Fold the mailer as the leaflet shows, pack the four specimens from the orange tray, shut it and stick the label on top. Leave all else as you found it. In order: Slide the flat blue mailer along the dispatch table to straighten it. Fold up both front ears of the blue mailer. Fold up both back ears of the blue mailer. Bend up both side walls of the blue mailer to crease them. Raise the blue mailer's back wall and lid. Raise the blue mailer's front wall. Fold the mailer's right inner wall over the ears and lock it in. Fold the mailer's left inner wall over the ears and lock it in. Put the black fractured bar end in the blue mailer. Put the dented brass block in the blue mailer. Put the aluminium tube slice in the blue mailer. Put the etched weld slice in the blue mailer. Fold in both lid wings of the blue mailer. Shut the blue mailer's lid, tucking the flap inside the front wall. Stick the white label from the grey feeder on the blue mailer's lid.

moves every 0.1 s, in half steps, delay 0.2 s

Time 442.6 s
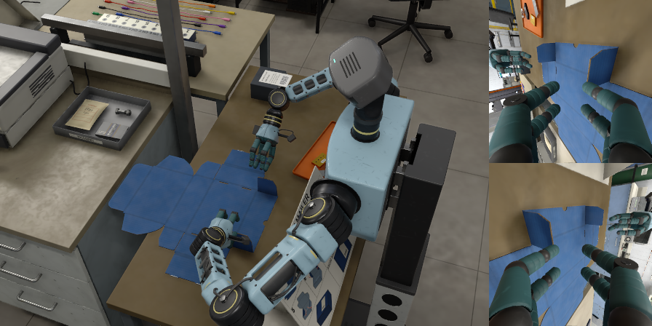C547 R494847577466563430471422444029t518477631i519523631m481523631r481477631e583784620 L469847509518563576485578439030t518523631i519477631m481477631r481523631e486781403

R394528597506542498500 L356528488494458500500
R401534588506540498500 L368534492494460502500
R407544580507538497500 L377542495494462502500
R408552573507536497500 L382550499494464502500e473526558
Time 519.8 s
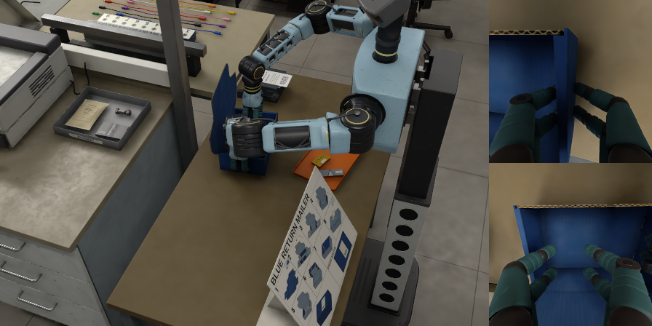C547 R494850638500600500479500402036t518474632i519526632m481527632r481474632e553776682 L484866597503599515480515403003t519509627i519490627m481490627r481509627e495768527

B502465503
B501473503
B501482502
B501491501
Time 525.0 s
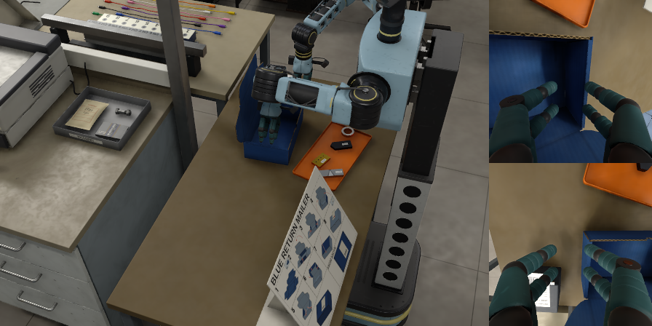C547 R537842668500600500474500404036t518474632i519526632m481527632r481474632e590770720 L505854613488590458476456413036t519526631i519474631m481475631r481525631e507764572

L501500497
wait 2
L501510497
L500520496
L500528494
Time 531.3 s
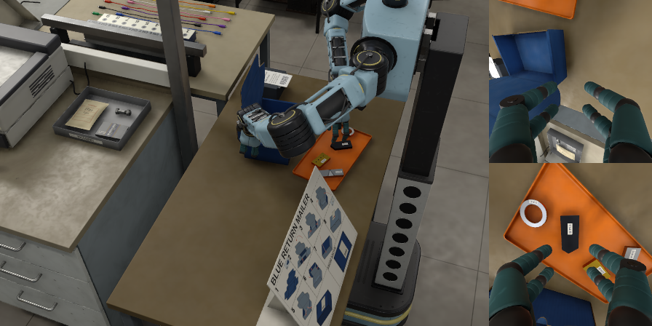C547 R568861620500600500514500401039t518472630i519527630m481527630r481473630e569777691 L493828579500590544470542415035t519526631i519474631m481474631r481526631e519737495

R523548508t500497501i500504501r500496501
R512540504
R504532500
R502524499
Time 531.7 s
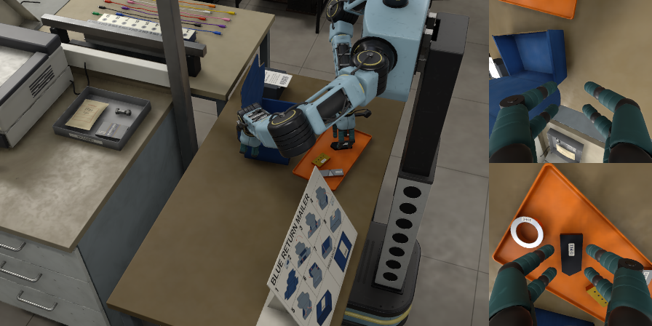C547 R572870622500600500514500401043t518470631i519530631m481529631r481470631e572780690 L493828579500590544470542414035t519526631i519474631m481474631r481526631e519737495

R502514499
hold
R501504502 L503498501
hold
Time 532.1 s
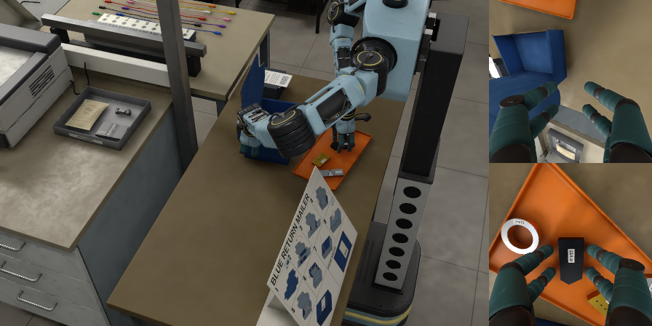C547 R572872621500600500515500401044t518470631i519530631m481530631r481470631e573781689 L493827579500590544470542414035t519526631i519474631m481474631r481526631e519737495

hold
Rt500505500i500495500m500496500r500505500
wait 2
Rt500505500i500495500m500496500r500505500
Rt500505500m500496500r500505500
Rt500505500i500495500m500496500
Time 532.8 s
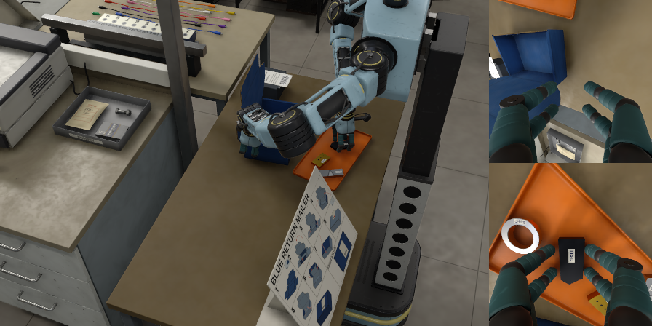C547 R572872622500600500515500401038t518472631i519526631m481527631r481473631e573781689 L493827579500590544470542414035t519526631i519474631m481474631r481526631e519737495

Rt500505500m500496500r500505500
Rt500505500i500495500m500496500
Rt500504499i500495499m500495499r500505499
Rt500509497i500485496m500486496r500514496
Rt500515494i500476491m500477491r500523491
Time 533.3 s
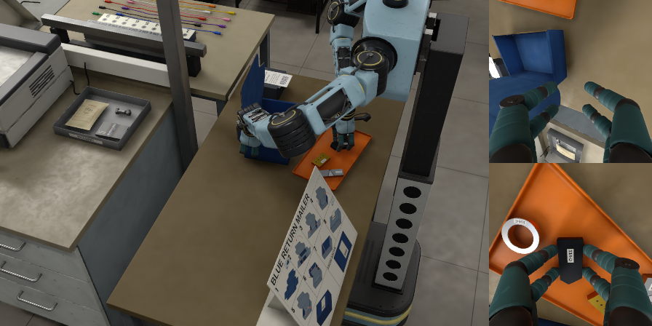C547 R571872622500600500515500401031t518476631i519524631m481524631r481477631e573781689 L493827579500590544470542414035t519526631i519474631m481474631r481526631e519737495

Rt500515494i500475490m500476491r500524490
hold
Rr500523491
hold
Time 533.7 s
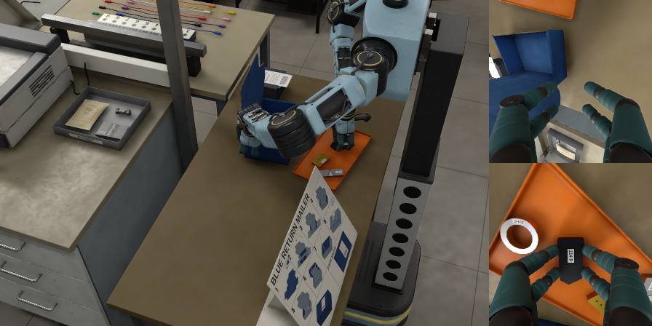C547 R572872621500600500514500401028t518478630i519523631m481523631r481478630e573781689 L493827579500590544470542414035t519526631i519474631m481474631r481526631e519737495

Rt500514496
R501492504
R501472504
R503452501
R502440499
R502446499
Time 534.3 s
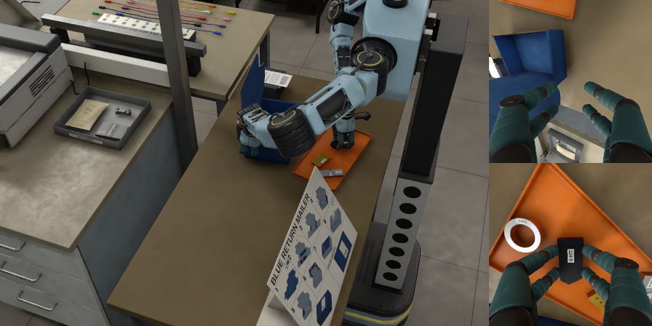C547 R571868622500600500514500401028t518478630i519523631m481523631r481478630e573780690 L493827579500590544470542414035t519526631i519474631m481474631r481526631e519737495

R503466501
R503484501
Re494496500
hold
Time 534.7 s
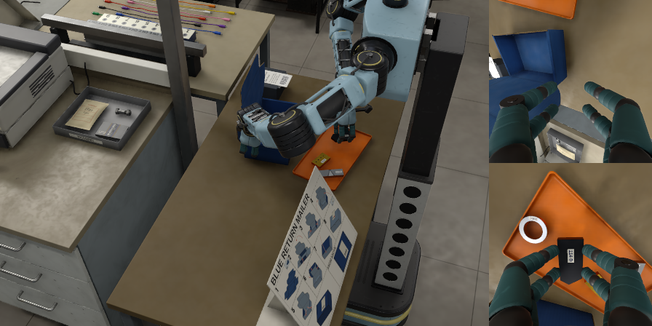C547 R572861622500600500514500401028t518478630i519523631m481523631r481478630e572778692 L493827579500590544470542414035t519526631i519474631m481474631r481526631e519737495

hold
hold
R461468509499514503500
R417442518500526504500
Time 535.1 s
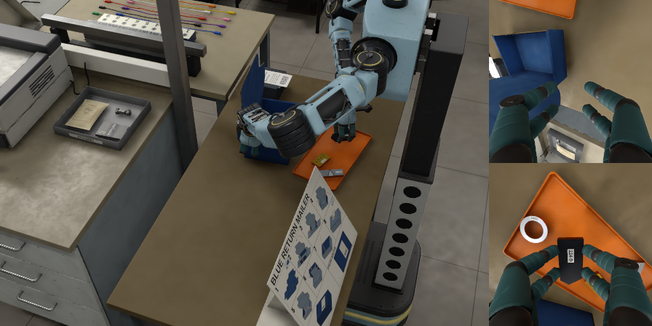C547 R571861622500600500514500401028t518478630i519523631m481523631r481478630e571777692 L493827579500590544470542414035t519526631i519474631m481474631r481526631e519738495

R382428527500534504500
R368438530500534504500
R358458532500534504500e469460508
R352476533500532504500
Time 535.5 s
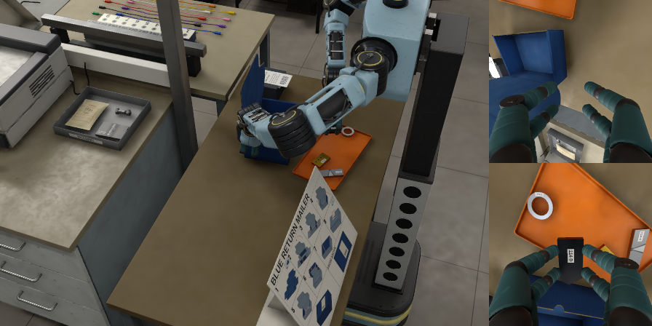C547 R552851626498600500495500400028t518478630i519523631m481523631r481478630e569771696 L493827579500590544470542414035t519526631i519474631m481474631r481526631e519738495

R343490534500530504500
R342496534502526506500
R357502530501520504500
R378510529500514504500
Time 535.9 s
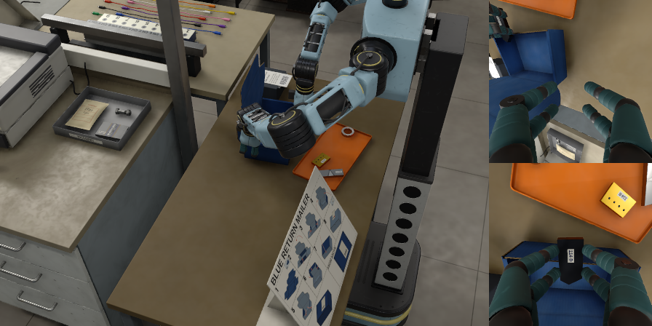C547 R525849632496600501478500402028t518478630i519523631m481523631r481478630e563767695 L493827579500590544470542414035t519526631i519474631m481474631r481526631e519738495

R410542523
R436574517
R461588511501502502500
R481584505e494530451
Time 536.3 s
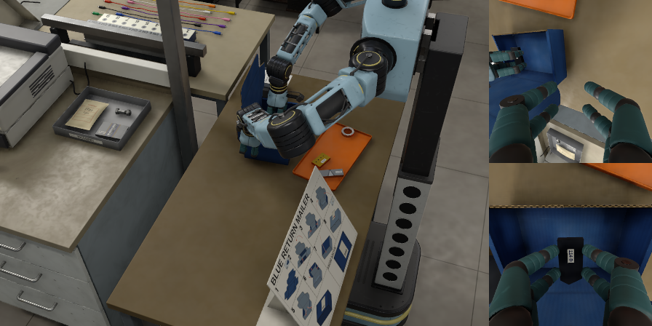C547 R509857636496600501474499403028t518478630i519523631m481523631r481478630e558769688 L493827579500590544470542414035t519526631i519474631m481474631r481526631e519738495

R494570502
R501556502
R504540500
R504528500
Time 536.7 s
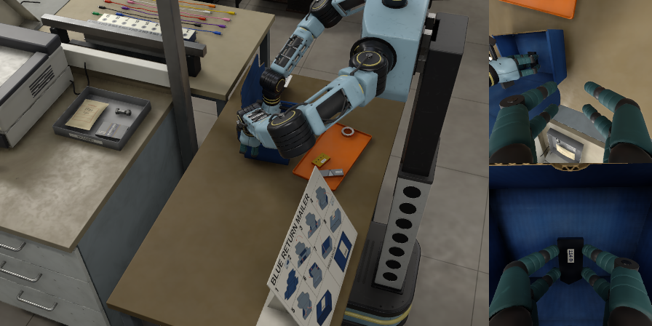C547 R507869636496600501473500404028t518478630i519523631m481523631r481478630e558773680 L493827579500590544470542414035t519526631i519474631m481474631r481526631e519738495

R504516500
hold
hold
hold
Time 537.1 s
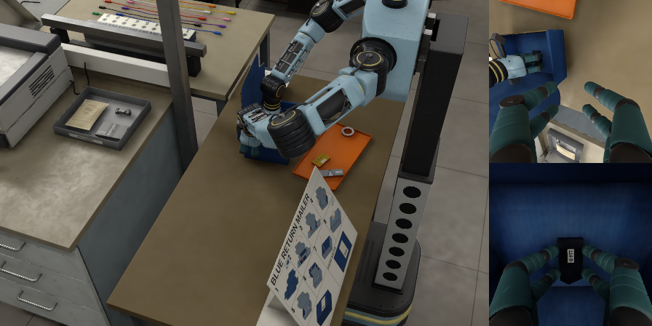C547 R507872636495600501473500404028t518478630i519522631m481523631r481478630e558775678 L493827579500590544470542414035t519526631i519474631m481474631r481526631e519738495

Rt500507498i500488496m500488496r500512496
Rt501500500i500501500m500501500r500501500
Rt500498500i500502500m500502500r500498500
Rt500497500i500503500m500503500r500497500
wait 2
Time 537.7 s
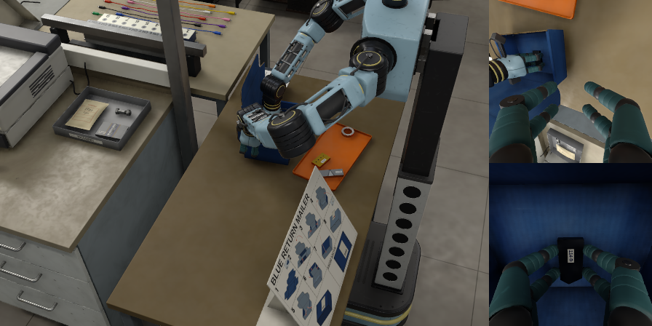C547 R507872636495600501473500404032t518476630i519525631m481525631r481476631e558775678 L493827579500590544470542414035t519526631i519474631m481474631r481526631e519738495

R503486501
R501462502t500499500
R507430502t500499500i500501500r500499500
R517402500t500498500i500501500r500498500
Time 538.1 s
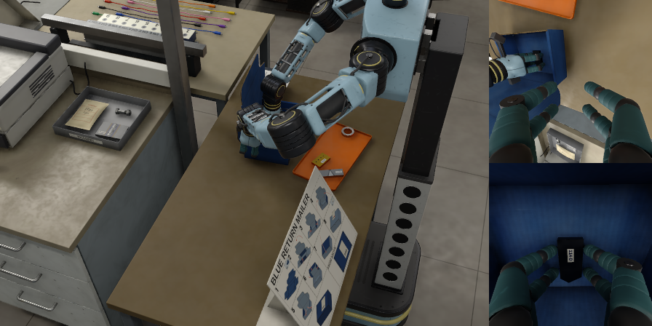C547 R508870636495600501474500404035t518475630i519526630m481526631r481475631e558774680 L493828579500590544470542414035t519526631i519474631m481474631r481526631e519738495

R538398492500498500500m500501500
R559414481500492500500t500499501i500501501e506464547
R581442455502476499500
R603468417501450497500
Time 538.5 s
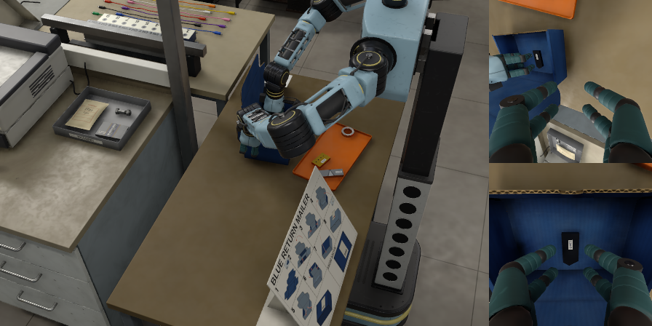C547 R512854634494600501475499403037t518473630i519526631m481527631r481473631e559768689 L493827579500590544470542415035t519526631i519474631m481474631r481526631e519738495

R614484384502426495500
R621492364502406493500
R610500371502400495500
R597506391500402496500e467508421
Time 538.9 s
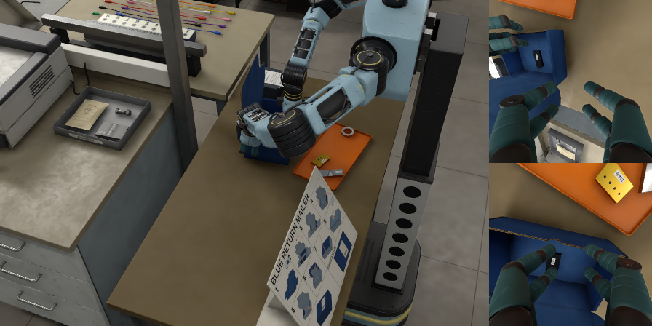C547 R532850614496600500519501402038t518473631i519527631m481527631r481473631e556769684 L493827579500590544470542414035t519526631i519474631m481474631r481526631e519737495

R578520415500408496500e473506427
R565538436500410496500e482508432
R547542456500428496500e489510444
R527528476499456498500
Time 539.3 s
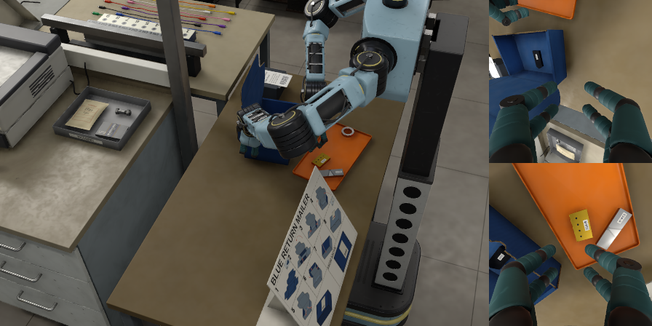C547 R545854599499600500567501426038t518473631i519527631m481527631r481473631e552770672 L493827579500590544470542414035t519526631i519474631m481474631r481526631e519738495

R513512490
hold
hold
hold
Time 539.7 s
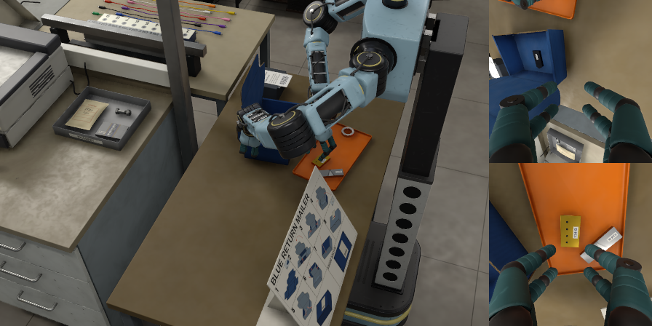C547 R547857597499600500577500436038t518473631i519527631m481527631r481473631e551771667 L493827579500590544470542414035t519526631i519474631m481474631r481526631e519738495

R514522518502504499500t500495500i500505500m500504501r500495501
R526544533501506497500
R529556536
R525556531500504500500m500502500r500498500
R514548520
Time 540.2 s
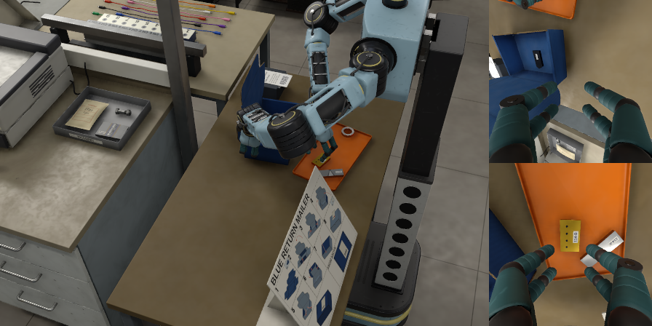C547 R549861600500600500575500434045t518469631i519531631m481530631r481470631e553774669 L493828579500590544470542415035t519526631i519474631m481474631r481526631e519738495

R508540510500502500500
R503532503
R503524501
R503516501
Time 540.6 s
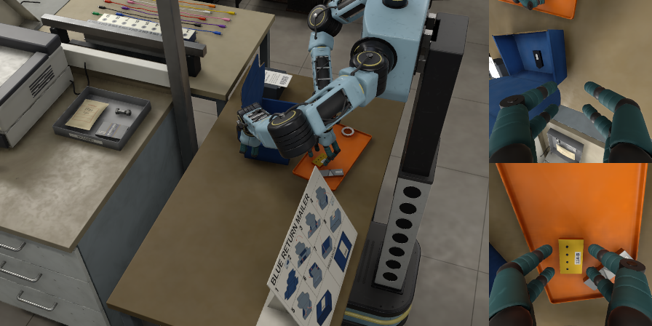C547 R552870603501600500574500433047t518468631i519532631m481531631r481468631e556777669 L493827579500590544470542414035t519526631i519474631m481474631r481526631e519738495

hold
hold
Rm500501500
hold
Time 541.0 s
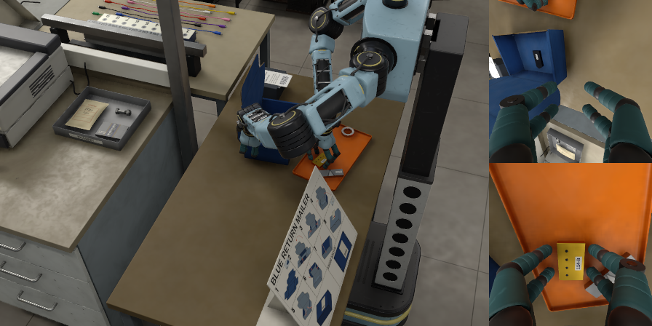C547 R552872603500600500574500433047t518468631i519532631m481531631r481468631e556777668 L493827579500590544470542414035t519526631i519474631m481474631r481526631e519738495

hold
Rt500505500i500495500m500495500r500505500
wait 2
Rt500505500i500494500m500495500r500505500
Rt500505500m500495500r500505500
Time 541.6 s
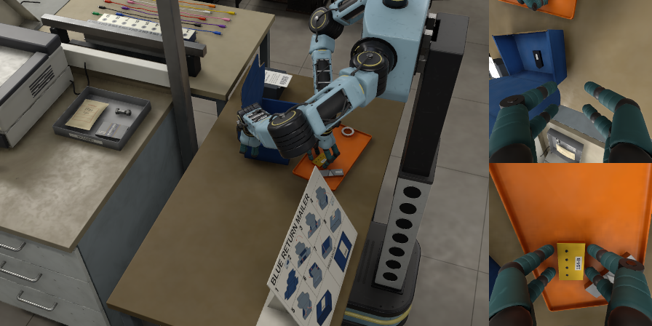C547 R551872603500600500574500433041t518472631i519529631m481528631r481471631e556777668 L493827579500590544470542414035t519526631i519474631m481474631r481526631e519738495

Rt500505500i500494500m500495500r500505500
Rt500505500i500494500m500495500r500505500
Rt500501500i500499500m500498500r500505500
Rt500503499i500494499m500495499r500505499
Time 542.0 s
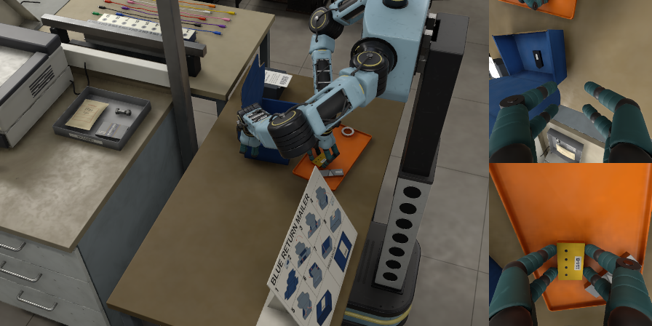C547 R552872603500600500574500433034t518476631i519526632m481525631r481475631e556777668 L493827579500590544470542414035t519526631i519474631m481474631r481526631e519738495

Rt500509497i500485495m500485495r500514496
Rt500515495i500476491m500476491r500523492
Rt500517494i500474490m500474490r500525491
hold
Rt500516495m500476491
R503492501
R503472501
R503450501
R503438501
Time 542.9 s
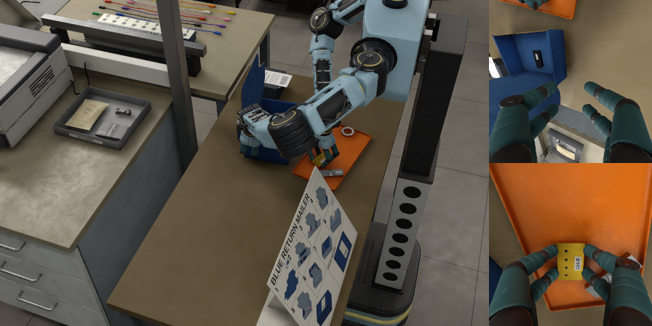C547 R551871603500600500574500433031t518477630i519524631m481523631r481476631e556777669 L493828579500590544470542414035t519526631i519474631m481474631r481526631e519738495

R503446501
R503466501
hold
hold
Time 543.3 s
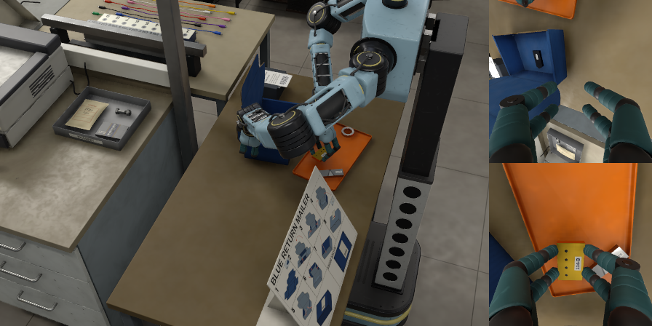C547 R552862603500600500574500433031t518477630i519524631m481523631r481476631e554773672 L493827579500590544470542415035t519526631i519474631m481474631r481526631e519738495

hold
hold
R496472506500530500500
R487448511500558500500
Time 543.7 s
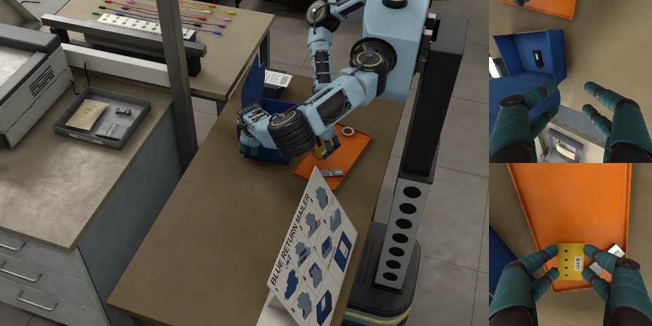C547 R552861603501600500574500432031t518477630i519524631m481523631r481476631e554773672 L493827579500590544470542414035t519526631i519474631m481474631r481526631e519738495

R472436522500578500500
R461440532500582500500e507484540
R450456541501580502500
R438470550501578502500
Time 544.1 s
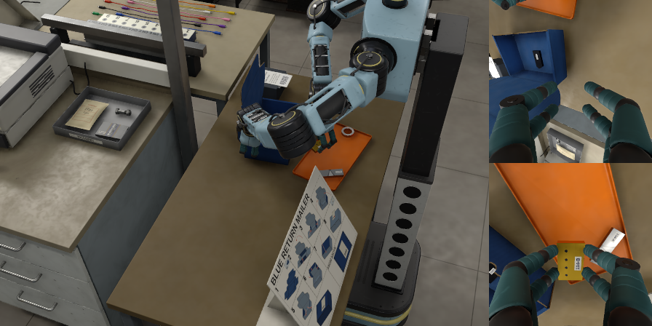C547 R548853606501600500544500410031t518477630i519524631m481523631r481476631e555772678 L493827579500590544470542415035t519526631i519474631m481474631r481526631e519738495

R413486569502578499500
R391494588502580499500
R388500598500570500500
R404510594501556502500
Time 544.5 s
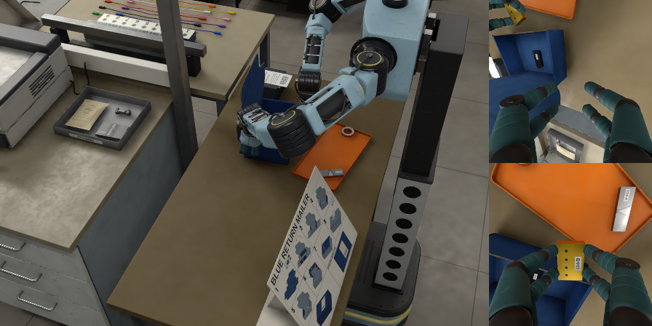C547 R531849619501600500493500400031t518477630i519524631m481523631r481476631e558770685 L493827579500590544470542415035t519526631i519474631m481474631r481526631e519737495

R441540575501534502500
R477572552
R500588528e511526485
R506586515
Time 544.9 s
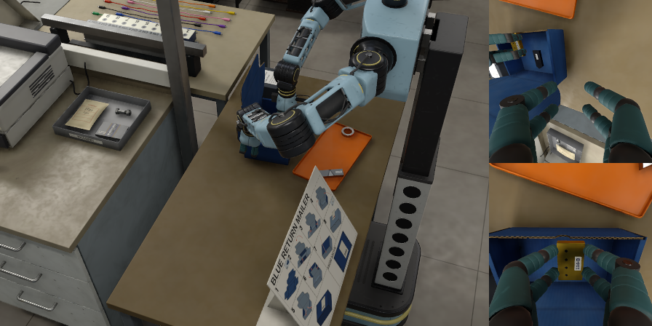C547 R521857631501600500473501404031t518477630i519524631m481523631r481476631e560770689 L493827579500590544470542414035t519526631i519474631m481474631r481526631e519737495

R507572506
R505556502
R504540500
R503528501
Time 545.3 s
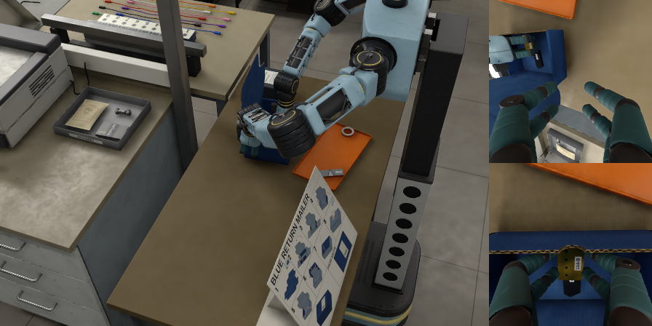C547 R522868632501600500473501404031t518477630i519524631m481523631r481476631e562775685 L493827579500590544470542414035t519526631i519474631m481474631r481526631e519737495

hold
hold
hold
R503510501499500498500
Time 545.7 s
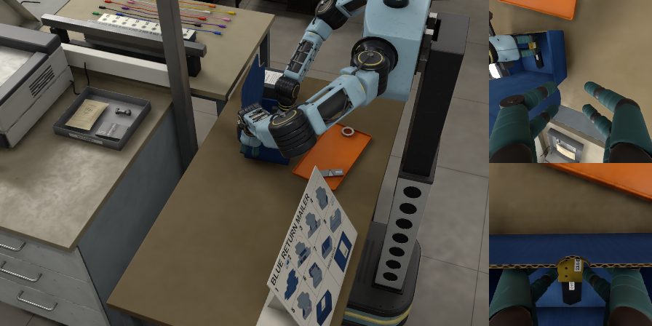C547 R522870632500600501473500404031t518477630i519524631m481523630r481476631e562776683 L494827579499590544470542414035t519526631i519474631m481474631r481526631e519737495

hold
R503508501
R503508501t500508498i500487497m500488497r500512497
Rt500499500i500499500m500499500r500499500
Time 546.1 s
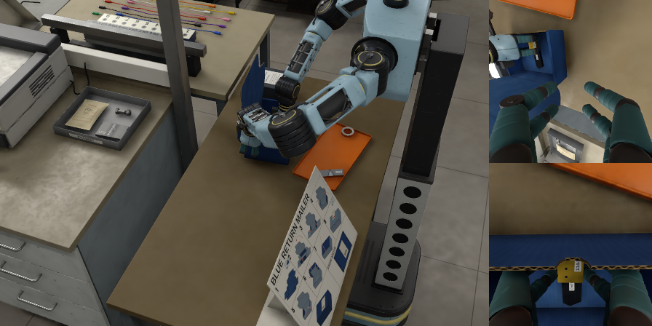C547 R522871632499600500473500404031t518477630i519524631m481523630r481476631e562776684 L493827579500590544470542414035t519526631i519474631m481474631r481526631e519737495

Rt500498500i500502500m500502500r500498500
Rt500496500i500504500m500504500r500496500
hold
hold
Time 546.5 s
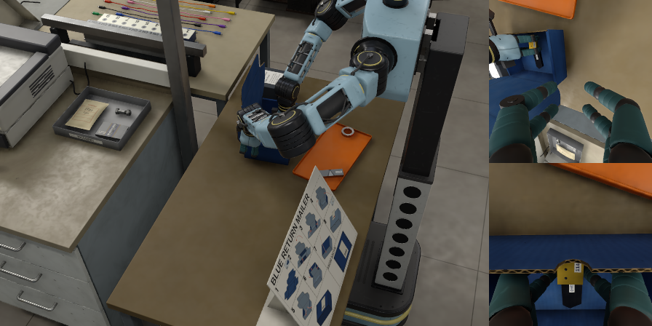C547 R522872632500600500473500404036t518474631i519526631m481526631r481474631e562776683 L493828579500590544470542414035t519526631i519474631m481474631r481526631e519738495

hold
hold
R503486501t500499500
R501462502m500501500
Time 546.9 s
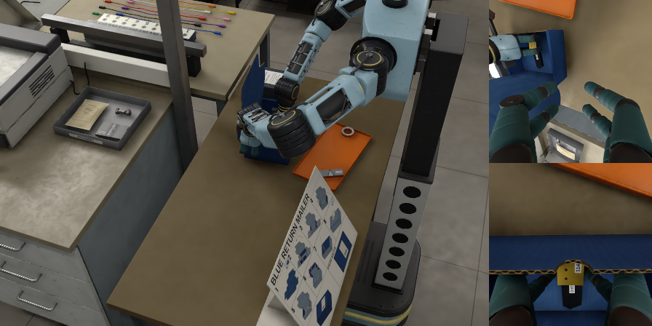C547 R522872632501600500473500404040t518472631i519528631m481528631r481472631e562776683 L493827579500590544470542414035t519526631i519474631m481474631r481526631e519737495

R500428496
R497398488r500499500
R509396486500498500500t500499500e486458531
R527414492500494500500
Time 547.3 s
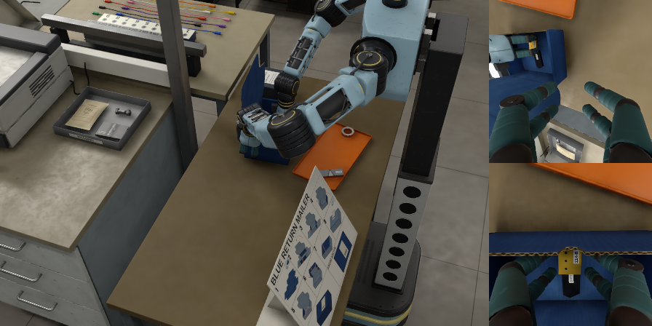C547 R522862631500600500473500404041t518472631i519528631m481528631r481472631e561773687 L493827579500590544470542415035t519526631i519474631m481474631r481526631e519737495

R573444506500482500500
R632470523500468500500
R666486529499456498500
R664496524499448498500
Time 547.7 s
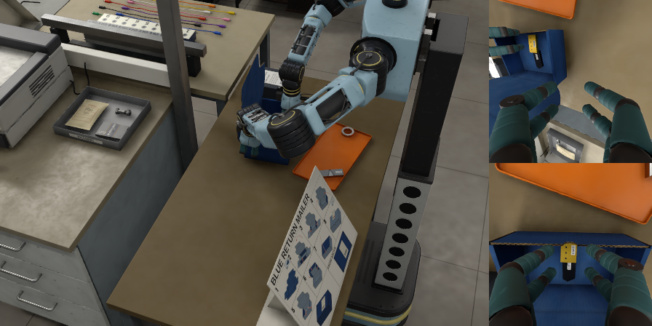C547 R531851631500600500482500402041t518471631i519529631m481529631r481471631e564768695 L493828579500590544470542415035t519526631i519474631m481474631r481526631e519737495

R643502513499440498500
R623508505501432497500e521494520
R608514501501424497500e506494509
R596520499501416497500
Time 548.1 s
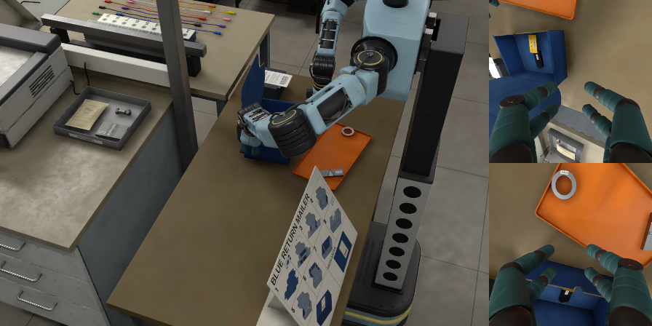C547 R556850634499600500515500401041t518471631i519529631m481529631r481471631e572767703 L493827579500590544470542414035t519526631i519474631m481474631r481526631e519737495

R585526497499408498500
R571530496499400498500e496512489
R552526497499414498500e497514488
R531516496500446500500
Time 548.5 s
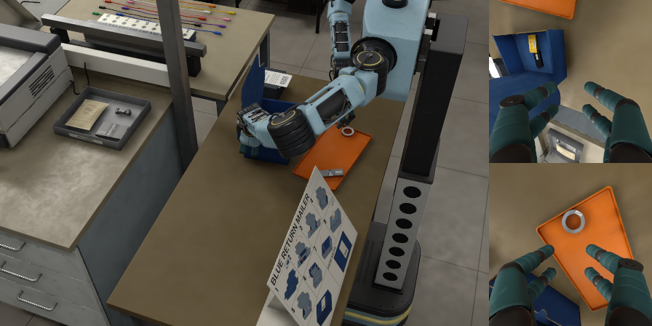C547 R572855633500600500568500427041t518471631i519529631m481529631r481471631e572767702 L493827579500590544470542414035t519526631i519474631m481474631r481526631e519737495

R513508499500476500500
R504502500
hold
hold
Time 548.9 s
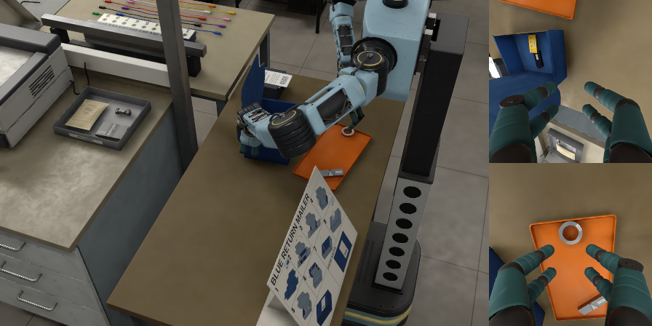C547 R574857633500600500579500439041t518471631i519529631m481529631r481471631e572768701 L493827579500590544470542414035t519526631i519474631m481474631r481526631e519738495

R505500502500526500500i500501500m500501500
R506500504500552500500
R507502508500572500500
R507504508500578500500
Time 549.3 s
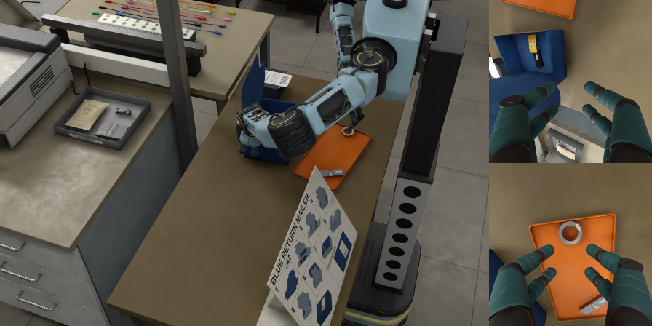C547 R575857633501600500572500430042t518471631i519529631m481529631r481471631e574769702 L493827579500590544470542414035t519526631i519474631m481474631r481526631e519738495

R509504507500576500500
R509506507501574502500
R507506508501570502500
R507508508500568500500
